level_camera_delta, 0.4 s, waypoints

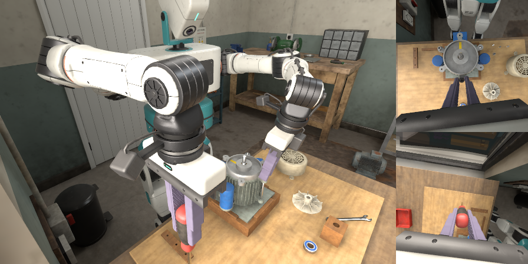R -28 336 254, 0 100 0, -70 0 71, 29. L 184 412 489, -14 98 15, 64 -2 77, 18. Base. Camera 597, -1 49 87, 100 2 0

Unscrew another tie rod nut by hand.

R500500500500500500472 L500500500485600515500
